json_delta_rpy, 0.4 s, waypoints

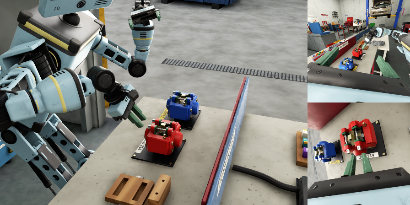R 470 -358 995, 53 27 -81, -18 -89 -42, 19. L 407 114 1206, 22 -97 -7, -94 -19 -30, 110. Base. Camera 653 -1344 1573, -13 88 -45, 99 14 0

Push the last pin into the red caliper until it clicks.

{"right": {"position": {"x": -33.5, "y": 6.5, "z": 59.5}, "rotation": {"roll": -0.2, "pitch": -0.5, "yaw": -0.1}, "grip": 0.73}, "left": {"position": {"x": -1.7, "y": 0.5, "z": 0.6}, "rotation": {"roll": 0.0, "pitch": -0.1, "yaw": 0.0}}, "base": {"forward": -0.2, "left": 0.1, "turn_left": 0.0}}
